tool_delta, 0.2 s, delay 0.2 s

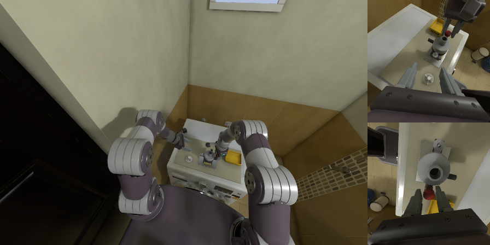R 242 795 410, 0 100 0, -11 0 99, 35. L 39 740 458, 69 72 7, 10 0 -100, 57. Base. Camera 919, 0 74 68, 100 0 0

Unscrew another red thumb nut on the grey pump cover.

R500500500500500604500 L500500500
